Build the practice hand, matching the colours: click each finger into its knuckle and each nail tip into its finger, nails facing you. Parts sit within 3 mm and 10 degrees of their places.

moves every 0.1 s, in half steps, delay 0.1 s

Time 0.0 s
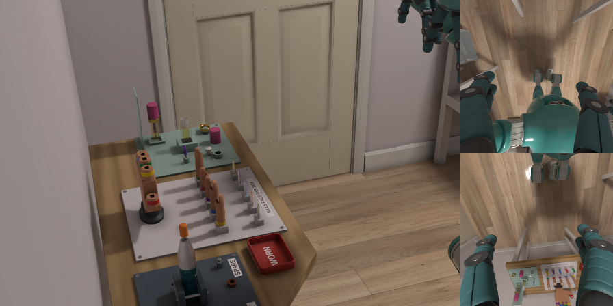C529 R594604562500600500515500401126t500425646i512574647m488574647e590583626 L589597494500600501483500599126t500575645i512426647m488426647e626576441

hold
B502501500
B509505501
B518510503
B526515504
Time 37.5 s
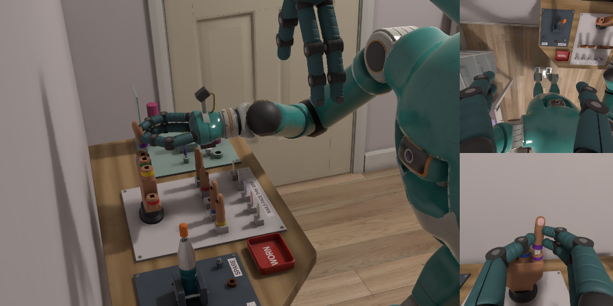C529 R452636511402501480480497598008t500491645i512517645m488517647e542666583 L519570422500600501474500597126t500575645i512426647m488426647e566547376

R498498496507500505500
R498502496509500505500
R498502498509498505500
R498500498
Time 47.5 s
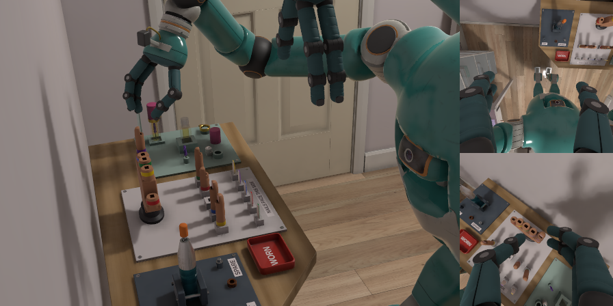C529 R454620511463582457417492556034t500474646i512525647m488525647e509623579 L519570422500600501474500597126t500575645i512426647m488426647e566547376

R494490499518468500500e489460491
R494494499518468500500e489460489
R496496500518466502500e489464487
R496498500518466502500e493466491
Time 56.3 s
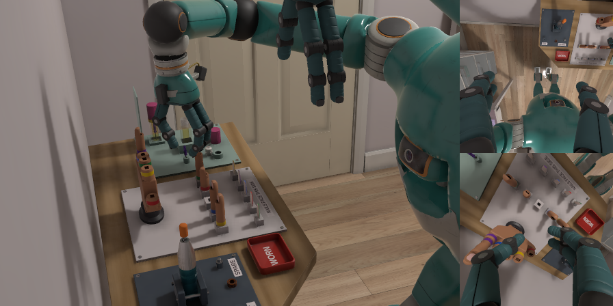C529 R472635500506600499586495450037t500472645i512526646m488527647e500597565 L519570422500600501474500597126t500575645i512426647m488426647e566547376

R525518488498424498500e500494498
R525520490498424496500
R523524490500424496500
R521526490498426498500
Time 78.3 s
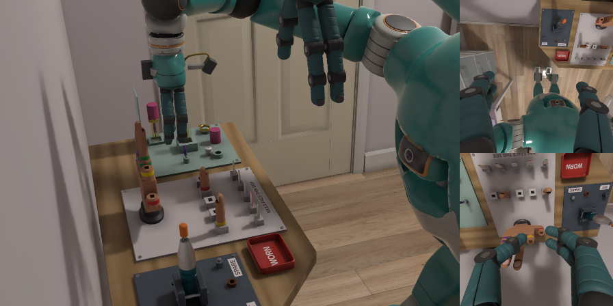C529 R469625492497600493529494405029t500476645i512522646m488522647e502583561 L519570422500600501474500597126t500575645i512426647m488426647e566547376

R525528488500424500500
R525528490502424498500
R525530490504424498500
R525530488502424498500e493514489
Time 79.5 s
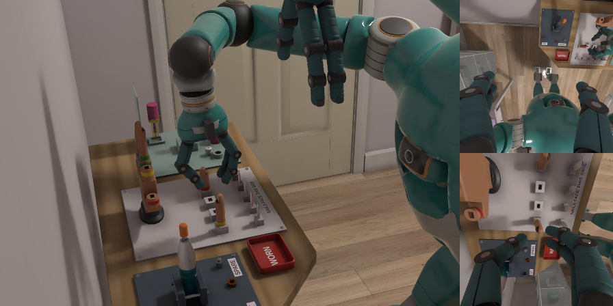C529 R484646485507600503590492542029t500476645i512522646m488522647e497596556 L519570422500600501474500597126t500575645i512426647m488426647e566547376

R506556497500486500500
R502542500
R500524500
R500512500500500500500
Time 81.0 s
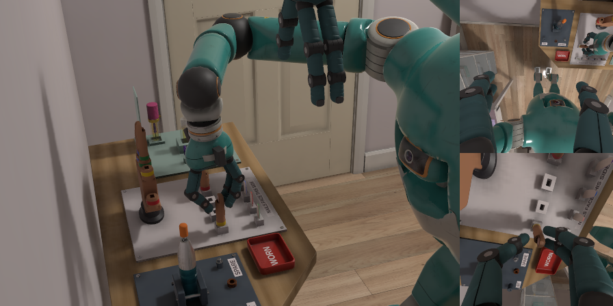C529 R486658484507600504585492553020t500481645i512518646m488517647e496603555 L519570422500600501474500597126t500575645i512426647m488426647e566547376

Rt500504500i500496500m500495500
Rt500504500i500496500m500495500
Rt500504500i500496500m500495500
R500496500t500499500i500496500m500500499
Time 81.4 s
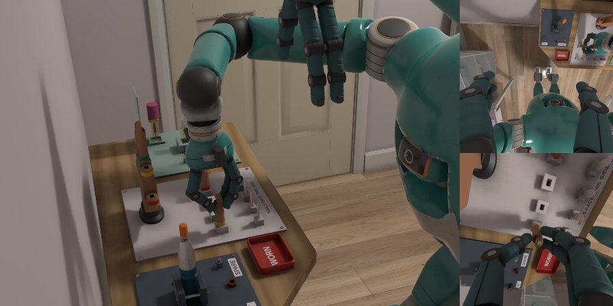C529 R486658484507600504585492553011t500485645i512514646m488512647e496603555 L519570422500600501474500597126t500575645i512426647m488426647e566547376

R500484500t500501500i500501500m500498499
R500470500500506500500t500506498i500497499m500494498
R494460503500528500500t500513495i500494497m500490497
R486456503500550500500i500492497e505472508
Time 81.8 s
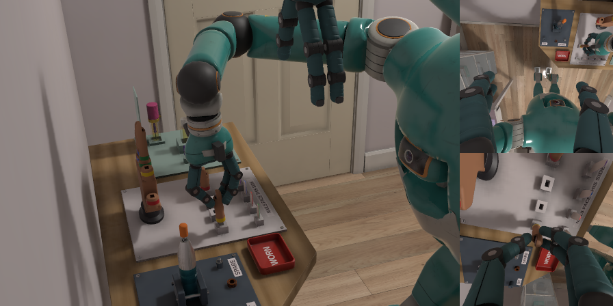C529 R486654484507600504586492551010t500485646i512513647m488512647e496601555 L519570422500600501474500597126t500575645i512426647m488426647e566547376

R482460506500564500500i500492497m500490496e505474508
R480464506500572500500i500492497e505480510
R480470506500574500500e505482510
R478470504500574500500t500511495e505480508
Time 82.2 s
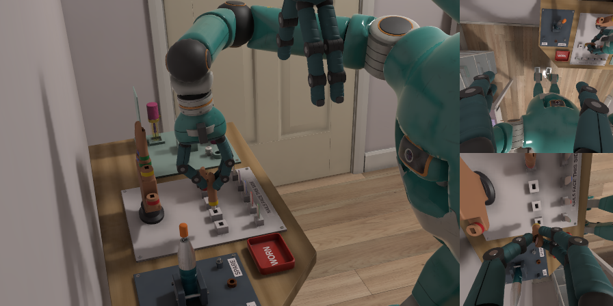C529 R482646485508600501599492508007t500487645i512512646m488511647e497596556 L519570422500600501474500597126t500575645i512426647m488426647e566547376

R478472506500574500500e505484508
R478472506500574500500e505482508
R478470506500574500500i500492497
R477472508500572500500
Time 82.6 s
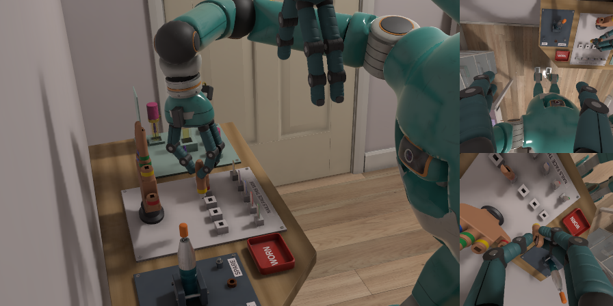C529 R478639486507600496588492454006t500487645i512512646m488511647e498592558 L519570422500600501474500597126t500575645i512426647m488426647e566547376

R477472508500572500500
R476474506500574500500
R478472506500574502500e507480505
R476472506500574502500e506478503
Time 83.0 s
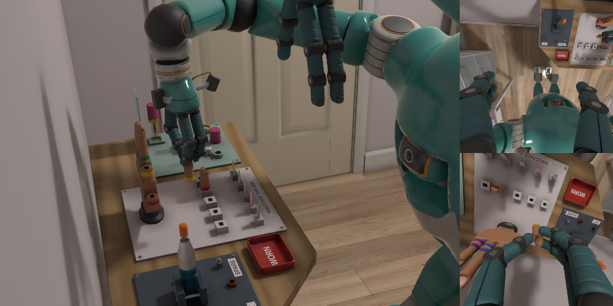C529 R473633488504600493550491414006t500487645i512512646m488511647e499589559 L519570422500600501474500597126t500575645i512426647m488426647e566547376

R476472506500574500500e506476499
R478474506500572500500
R476472506500574500500
R476472506500574500500
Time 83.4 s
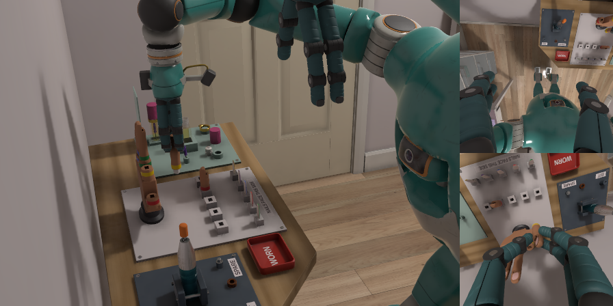C529 R467627489499600492497492400006t500487645i512512646m488511647e501584559 L519570422500600501474500597126t500575645i512426647m488426647e566547376

R476474506500574500500
R476474506500574500500
R474474506500574500500e503476486
R472476506500570500500
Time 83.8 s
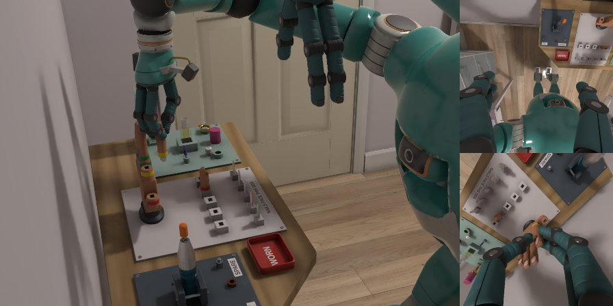C529 R462621491495600493444492417006t500487645i512512646m488511647e501581558 L519570422500600501474500597126t500575645i512426647m488426647e566547376

R472482506500552502500
R472496506500532502500
R480518506500514500500
R492534503500504500500
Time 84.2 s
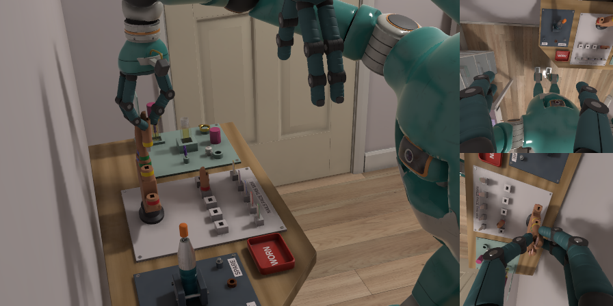C529 R456617492493600495416491446006t500487645i512512646m488511647e501578555 L519570422500600501474500597126t500575645i512426647m488426647e566547376

R500530500
R500518500
R500510500
R500506500
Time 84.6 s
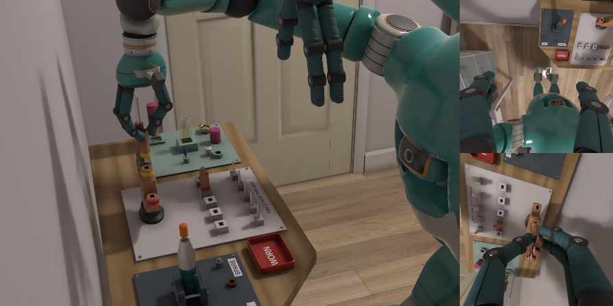C529 R455623493493600496415491448006t500487645i512512646m488511647e500581556 L519570422500600501474500597126t500575645i512426647m488426647e566547376

hold
hold
hold
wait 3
R500500500500494498500
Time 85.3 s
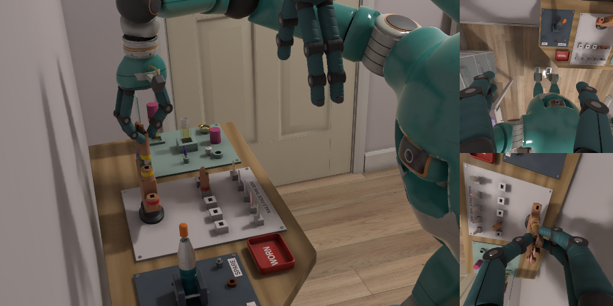C529 R455624493493600495415491447006t500487645i512512646m488511647e500582556 L519570422500600501474500597126t500575645i512426647m488426647e566547376

R498502500502488498500
R498504500502486498500
R498506500502486500500i500491497m500489496
R498508498502492500500
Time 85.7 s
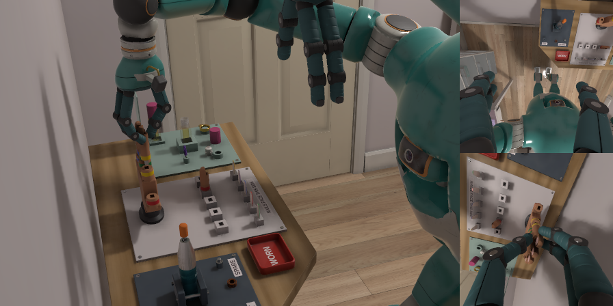C529 R455624493494600496420493440006t500487645i512512646m488511647e500582555 L519570422500600501474500597126t500575645i512426647m488426647e566547376

R500508498
R500508500
R500510500t500512495i500491496
R500510500
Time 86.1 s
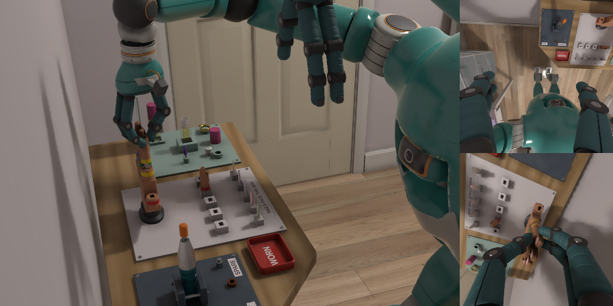C529 R455626493494600496421493439006t500487645i512511646m488510647e499583555 L519570422500600501474500597126t500575645i512426647m488426647e566547376

R500508500
Ri500491496m500489495
R500502500
hold
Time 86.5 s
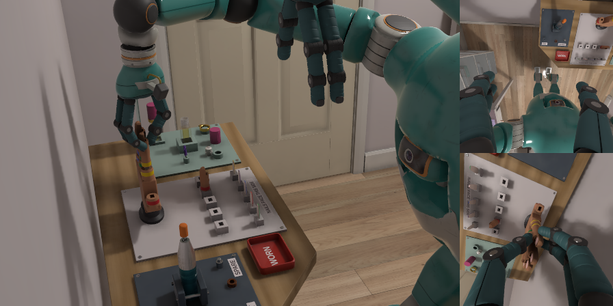C529 R455628493494600496421493439006t500487645i512511646m488510647e499584555 L519570422500600501474500597126t500575645i512426647m488426647e566547376

hold
R500508500t500515493i500489495m500487494
R500516500t500520490i500485493m500483492
R500518500t500521489i500484493
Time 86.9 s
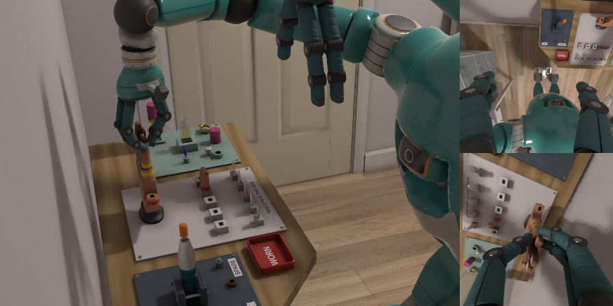C529 R455629493494600496421493439006t500487645i512511646m488510647e499584555 L519570422500600501474500597126t500575645i512426647m488426647e566547376

R500520500t500521489i500484493m500483492
R500524500
R500528502
R498528502
